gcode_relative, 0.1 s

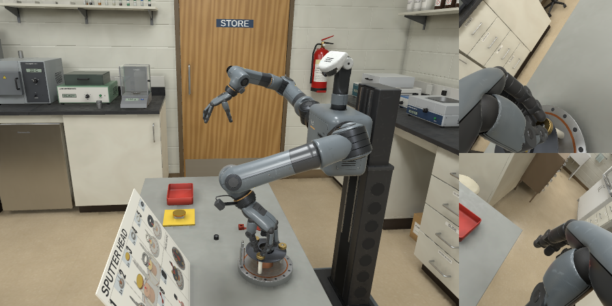R 521 -272 290, 0 -1 -100, 100 0 0, 96, tips 17 -13 122, 29 106 123, 6 107 125, -18 107 121. L 455 510 101, 2 -3 -100, 87 -48 3, 5, tips 16 -36 123, 24 -58 124, 6 -58 125, -13 -41 66. Base. Camera 636 1342 681, -10 -94 -33, -99 10 2

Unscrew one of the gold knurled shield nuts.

T2 G91 G1 X0.0 Y0.0 Z0.0 A0.3 B-0.1 C-11.9 S5.5
